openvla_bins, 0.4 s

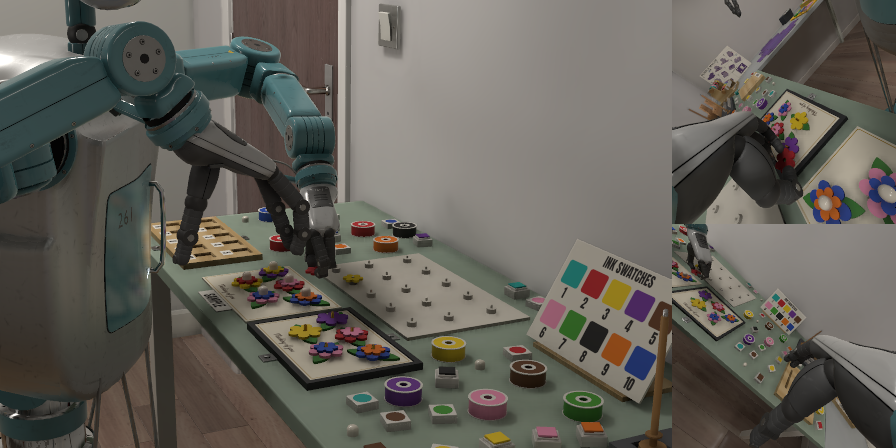R -99 23 1037, 0 96 27, 91 -11 40, 96, tips 15 -12 123, 21 106 124, 4 106 125. L -29 79 1572, 0 96 28, -27 -27 93, 13, tips 17 -26 106, 17 -65 108, 6 -43 71. Base. Camera 564, 0 -96 -27

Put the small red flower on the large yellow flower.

128 128 128 128 128 128 255 128 128 128 128 128 128 128 128 128 118 164 69 127 182 143 31 128 128 128 128 128 128 128 128 128 128 128 128
